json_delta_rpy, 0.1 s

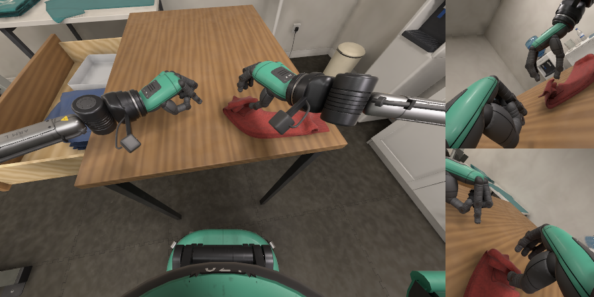R 504 -66 905, 40 28 -87, 72 49 49, 37, tips 15 21 124, 21 72 126, 4 73 125, -13 73 122, -27 74 110. L 500 69 892, 41 -58 -70, -41 57 -71, 0, tips 21 -44 81, 17 -48 125, 6 -44 74, -10 -40 66, -22 -39 60. Base. Head 0 46. Camera 177 0 1187, 51 0 -86, 0 -100 0

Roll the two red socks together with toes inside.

{"right": {"position": {"x": 0.8, "y": 0.0, "z": 2.6}, "rotation": {"roll": -1.8, "pitch": 2.6, "yaw": 0.1}}}
